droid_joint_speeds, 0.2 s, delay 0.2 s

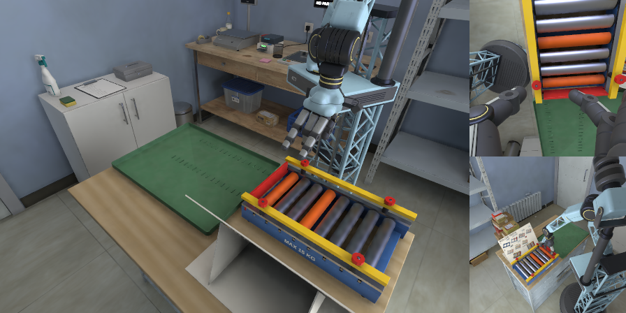R joints -87 20 -40 130 20 36 12, 356 372 253, 1 0 -100, 94 34 1, 69, tips 0 -47 176, 30 123 159, 0 45 178, -30 123 159. Torso joints 626. Base. Camera 860 931 715, -30 -74 -60, -93 38 0

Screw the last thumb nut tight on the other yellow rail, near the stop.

[0.00, 0.00, -0.01, 0.00, 0.02, 0.01, -0.03, 0.54, 0.000, 0.000, 0.000, 0.000, 0.000, 0.000, 0.000, 0.000, 0.000, 0.000, 0.000, 0.000, 0.000, 0.000, 0.000, 0.00]
